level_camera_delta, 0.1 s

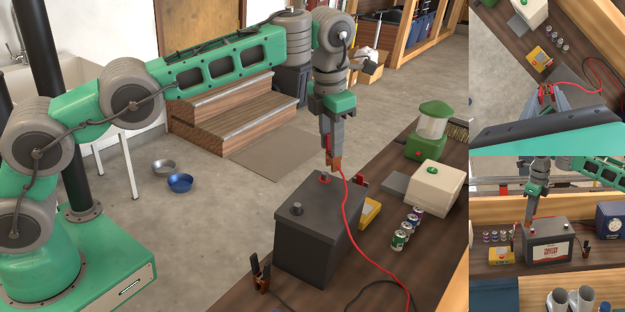R 219 419 717, 18 98 6, 33 0 -94, 31. Camera 668, 0 53 85, 100 -1 0

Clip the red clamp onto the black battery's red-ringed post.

R498512499499500503490
